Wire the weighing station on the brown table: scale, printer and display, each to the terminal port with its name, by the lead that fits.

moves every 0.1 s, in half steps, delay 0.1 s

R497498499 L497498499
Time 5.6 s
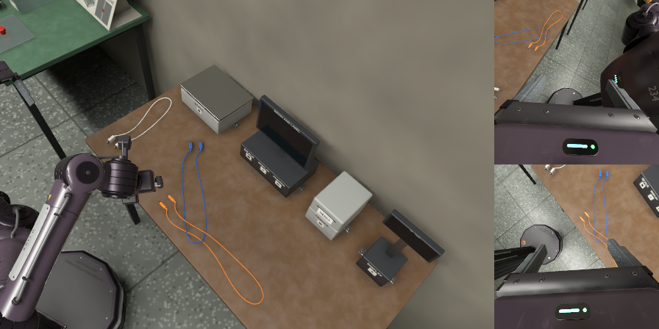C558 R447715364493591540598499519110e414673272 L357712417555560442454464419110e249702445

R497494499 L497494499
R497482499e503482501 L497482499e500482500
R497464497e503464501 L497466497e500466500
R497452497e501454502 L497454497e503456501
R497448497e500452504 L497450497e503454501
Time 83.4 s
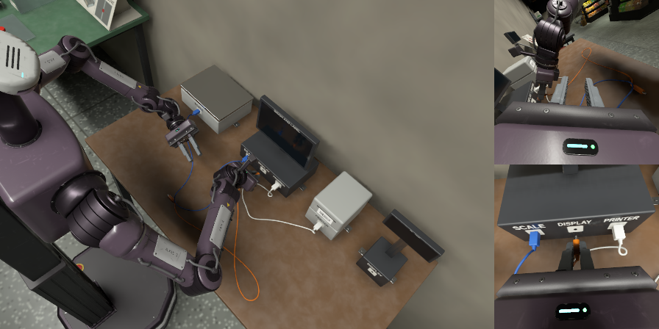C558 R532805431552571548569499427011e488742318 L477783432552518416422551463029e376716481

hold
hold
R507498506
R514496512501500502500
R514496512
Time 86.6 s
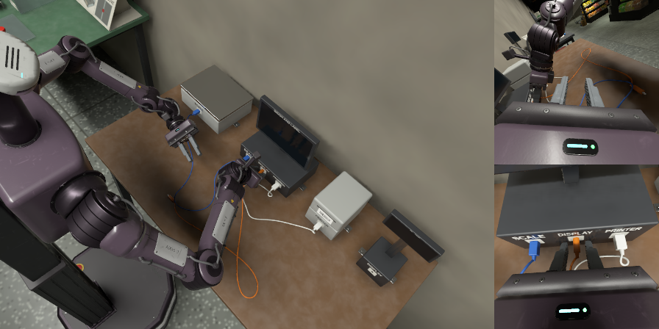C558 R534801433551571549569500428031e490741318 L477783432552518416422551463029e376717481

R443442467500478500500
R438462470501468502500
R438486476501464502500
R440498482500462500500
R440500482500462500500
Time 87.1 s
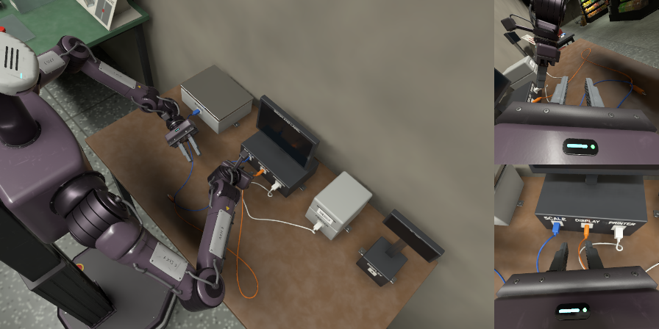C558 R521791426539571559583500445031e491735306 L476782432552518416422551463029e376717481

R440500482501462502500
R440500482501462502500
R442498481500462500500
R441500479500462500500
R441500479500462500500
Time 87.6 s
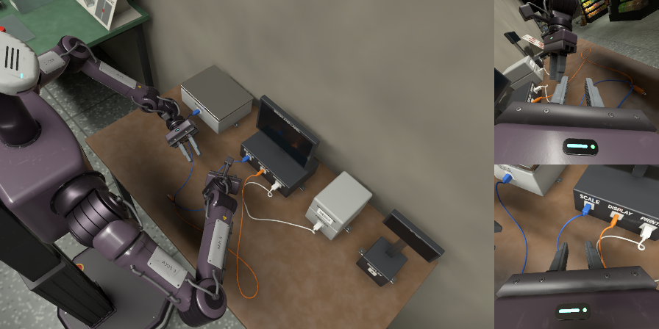C558 R505792421515571569597500478031e492727297 L476782432552518416422551463029e376717481

R441500479500462500500
R441500479501462502500
R441498479501462502500
R442498476500462500500
R440500475500462500500
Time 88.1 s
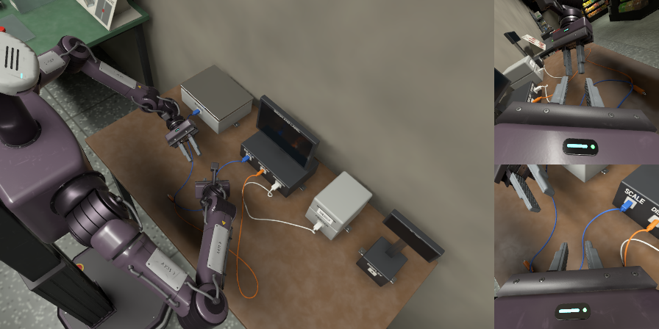C558 R489792415489571570599501514031e493722293 L476782432552518416422551463029e376717481

R440504475500462500500
R440508475500462500500
R440514475500462500500
R439524473501462502500
R442532474501464502500
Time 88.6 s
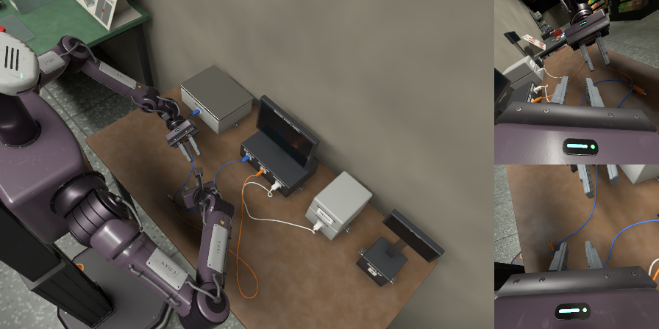C558 R473794408465571562587501549031e493721294 L476782432552518416422551463029e376717481

R444536476500466500500
R457532479500472500500
R468522485500480500500
R481512491500490500500
R492504497500496500500
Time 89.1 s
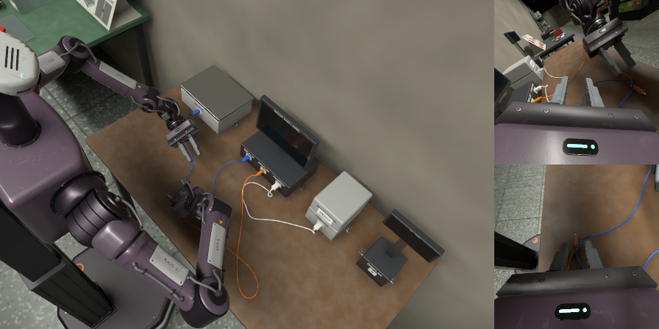C558 R460802402449570550570501571031e493726298 L477782432552518416422551463029e376717481

hold
hold
R488506512499500498486
R476516525
R469520530
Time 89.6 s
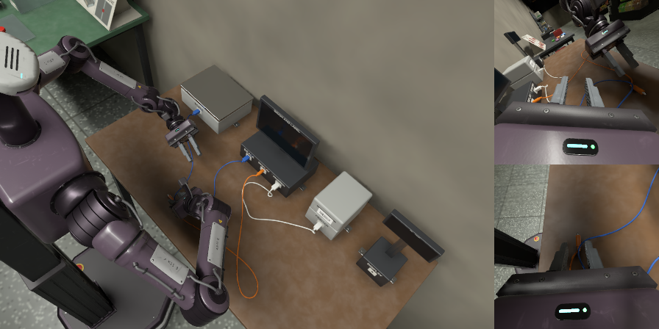C558 R458804404448570548569501573031e493729301 L477782432552518416422551463029e376717481

R471520529
R482522518
R493524505501502497500
R501522497
R505518491
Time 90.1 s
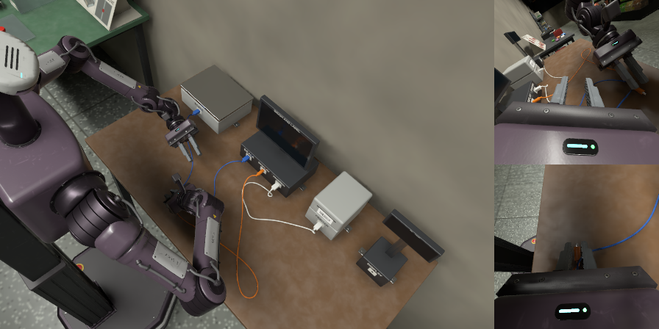C558 R453810409449571549569500572017e491734305 L476783432552518416422551463029e376717481

R502514488
R496512486
R489506485
R488502486
R486502486
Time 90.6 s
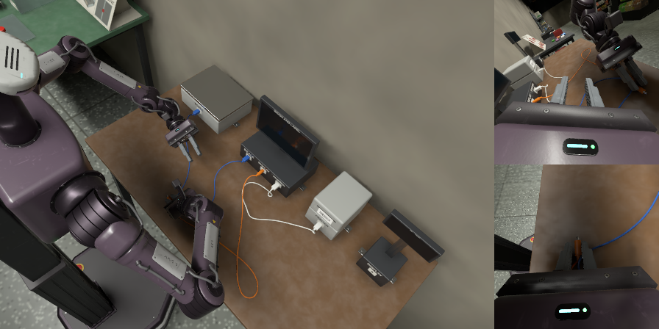C558 R453814406449571549569500572017e490734303 L476782432552518416422551463029e376717481

R486502488
R492502492
R497500497
hold
hold
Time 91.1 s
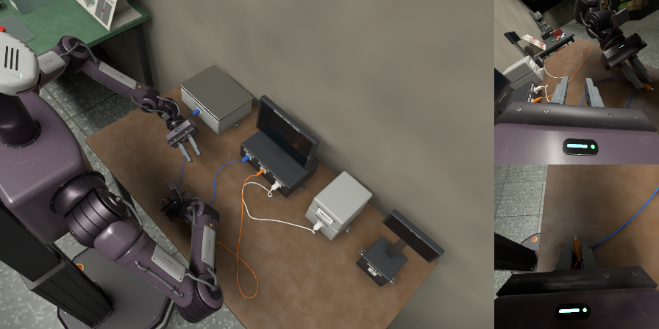C558 R451815404449571549569500572017e490734302 L476782432552518416422551463029e376717481

R498498501500500500484
hold
hold
R499500498
hold
hold
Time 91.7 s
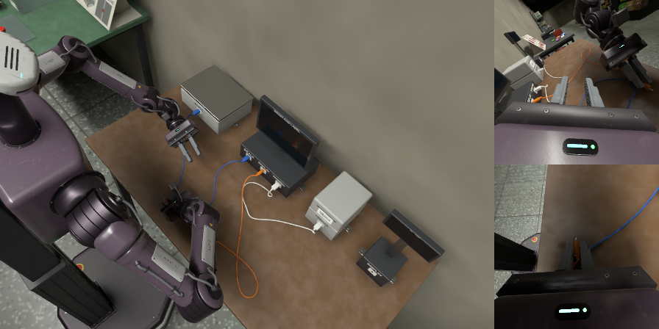C558 R451815404449571549569500572011e490734302 L476782432552518416422551463029e376717481

hold
R499482498
R499454498
R513432501500508500500
R538422502500520500500
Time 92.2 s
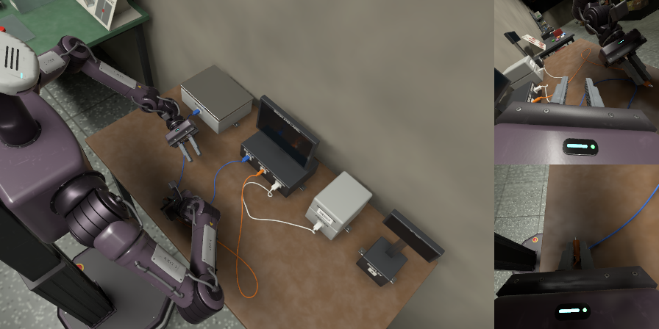C558 R451810404449571549569500572011e491732301 L477783432552518416422551463029e376717481

R557430502500528500500
R566450503500534500500
R571464503500536500500
R574468502502536499500
R574468502502538499500
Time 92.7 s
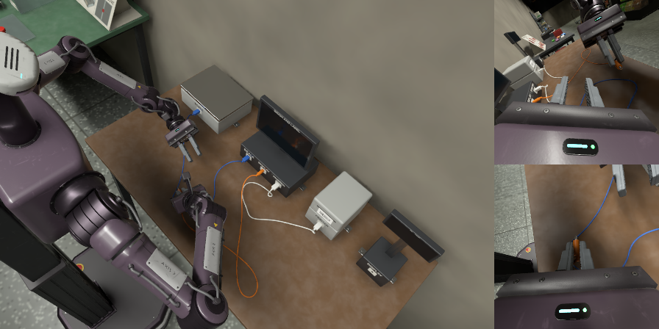C558 R469793405466571562588500548011e493717290 L476782432552518416422551463029e376717481

R572466500500538500500
R573468498500538500500
R573472498500538500500
R572478496500538500500
R569486493499538498500
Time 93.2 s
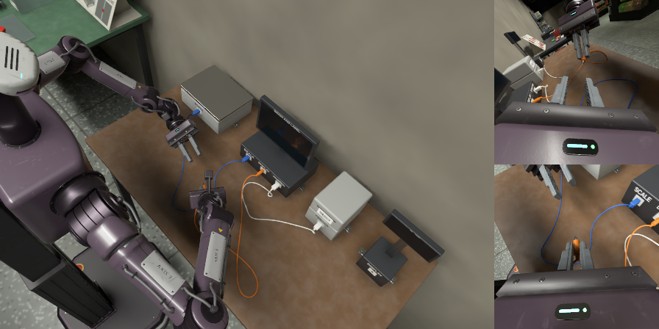C558 R490785404490571570599501513011e492708285 L477782432552518416422551463029e376717481

R565494490499538498500
R564500486502538499500
R561504485502536499500
R560506484499536498500
R560508484499538498500
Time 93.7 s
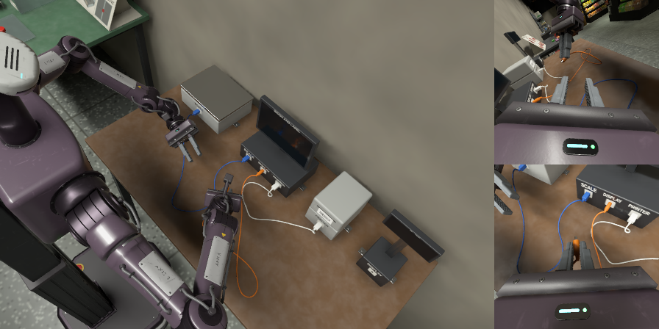C558 R507785401513571570598500481011e492705283 L477782432552518416422551463029e376717481

R560506484500538500500
R558506482500538500500
R560506482499538498500
R558506482499536498500
R558504482500536500500
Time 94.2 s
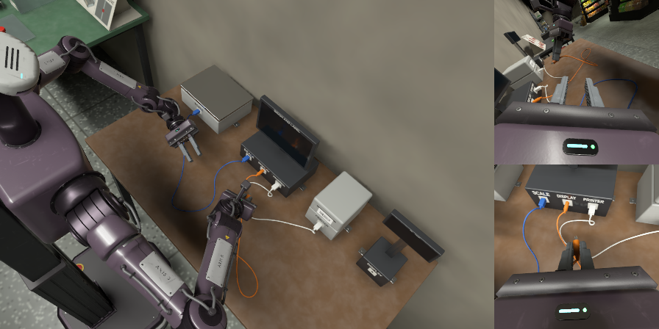C558 R526787396539571558583500444011e492709284 L477782432552518416422551463029e376717481

R548504484500532500500
R536504487499524498500
R520502492499514498500
hold
hold
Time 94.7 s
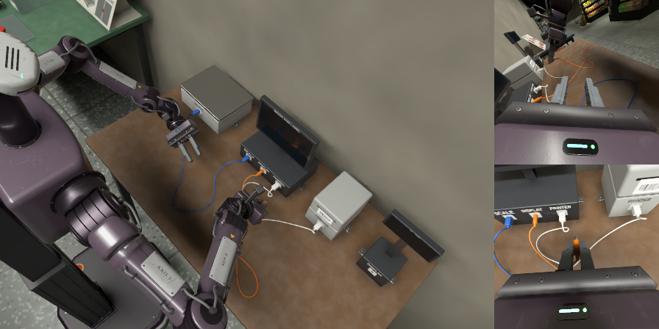C558 R537789393551571548569500427011e492712286 L477783432552518416422551463029e376717481

R496496500500500500500
hold
R498498501
B500495500
B500488500
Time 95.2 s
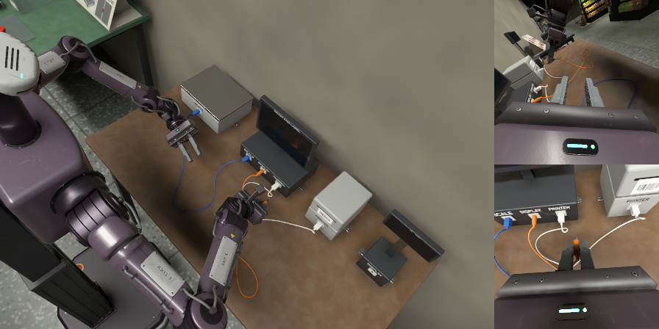C558 R537788393552571548569499427011e492712285 L477782431552518416422551463029e377717480

B500480500
B500472500
B500464500
B500458500
B500453500
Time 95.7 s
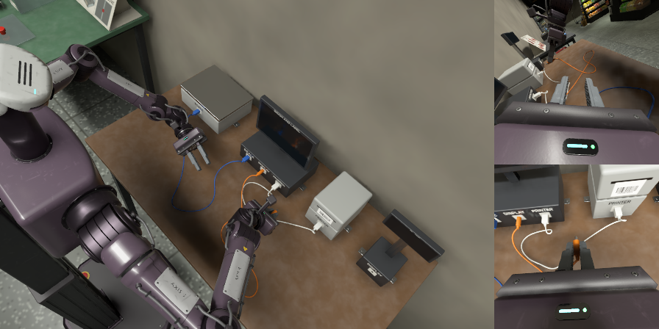C558 R547788383552571548569499427011e500712277 L486782421552518416422551463029e385717472

B500449500
B500445500
B500442500
B499441499
B499440499
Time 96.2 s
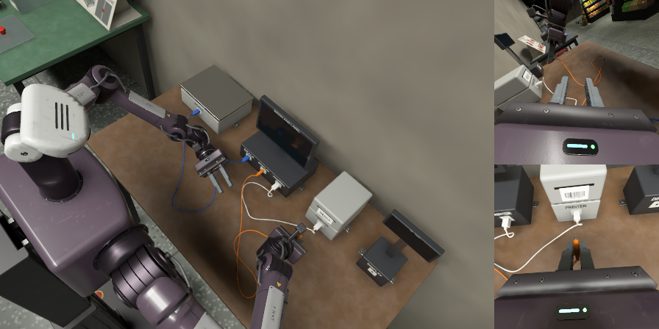C558 R570789358551571548569500427011e525712251 L510783397552518416422551463029e409717446

B500440500
B500442500
B500445500
B500448500
B500453500
